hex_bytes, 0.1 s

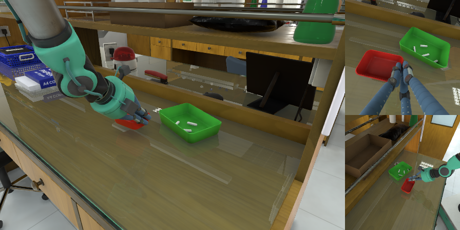R -88 342 647, 40 68 61, 81 -57 11, 7. Camera 1321, 0 45 89, 100 0 0

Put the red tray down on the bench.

7CB7C783E807804831FFF
